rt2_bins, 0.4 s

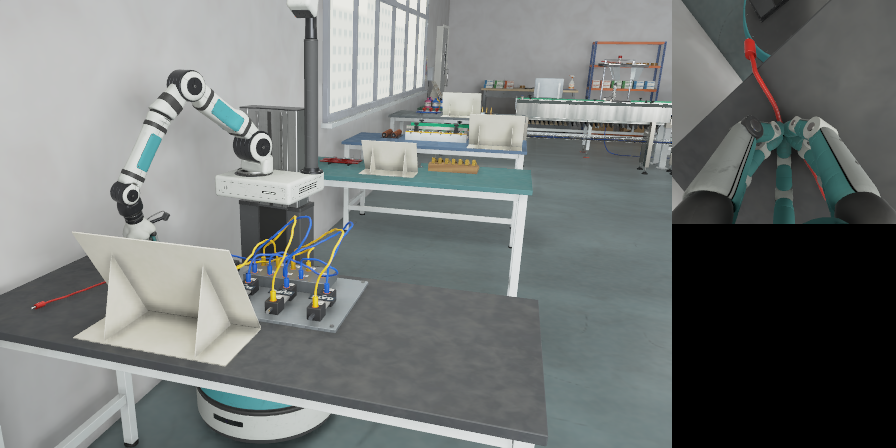R 477 -162 837, -32 -3 -95, 94 8 -32, 4, tips 0 -11 145, 9 -4 145, 7 7 145, -6 8 144, -9 -3 145. Base. Camera 1844 1185 1499, -87 -41 -29, -43 90 1

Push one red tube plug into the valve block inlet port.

0 93 133 128 129 128 138 249 128 121 132 138 125 135 135 137 136 121 137 136 116 125 136 128 128 128
